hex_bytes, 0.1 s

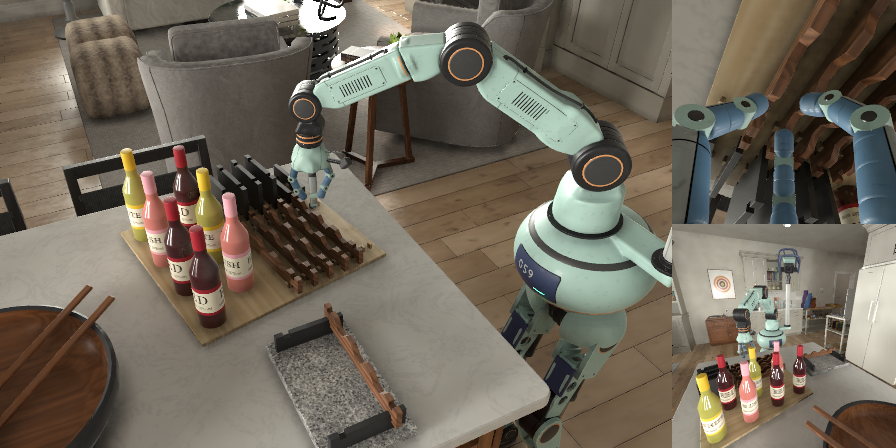R -70 853 1246, 1 100 0, -81 1 -59, 31, tips 0 -23 147, 20 12 146, -21 12 147. Base. Camera 954, -1 60 80, 100 2 0

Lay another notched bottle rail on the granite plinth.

8008008007FC7FB7FFC83800800800800800800800800800800800800
